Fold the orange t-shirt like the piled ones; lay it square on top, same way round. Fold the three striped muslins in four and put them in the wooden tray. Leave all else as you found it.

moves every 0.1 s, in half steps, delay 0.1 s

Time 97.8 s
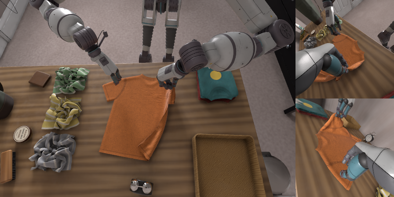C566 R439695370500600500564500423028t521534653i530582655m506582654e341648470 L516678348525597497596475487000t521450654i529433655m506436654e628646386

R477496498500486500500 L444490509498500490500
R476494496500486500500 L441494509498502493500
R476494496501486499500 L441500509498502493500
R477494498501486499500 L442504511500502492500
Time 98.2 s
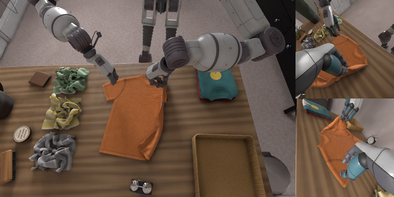C566 R435695370500600500571500430028t521534653i530582655m506582654e339644471 L504676350530595496594469487000t521450654i529433655m506436654e617647376

R477496498500486500500 L442508511498502490500
R476496496500486500500 L444512509497502492500
R476496496500486500500 L444516509497502492500
R477494498500486500500 L446520509498502490500
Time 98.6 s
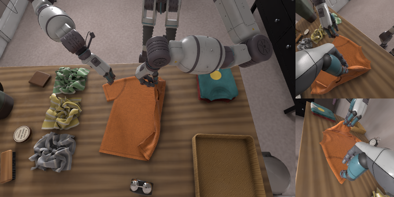C566 R430694369500600500578500437028t521534653i530582655m506582654e338641472 L493678352537593494592463486000t521450654i529433655m506436654e604649370

R477494498500486500500 L446524509498500490500
R476494496500488500500 L451530511497500492500
R476496496500488500500 L452532509497502492500
R477496498500486500500 L456538508498502490500
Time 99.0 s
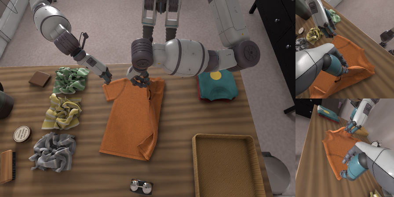C566 R426693368500600500583500444028t521534653i530582655m506582654e337639472 L484682354542590494589457486000t521450654i529433655m506436654e591651365

R479496499500486500500 L459540508498502490500
R479498496500486500500 L463546506498502490500
R480500497501486499500e499492496 L468548508497502492500
R482500499501486499500 L472552506497502492500
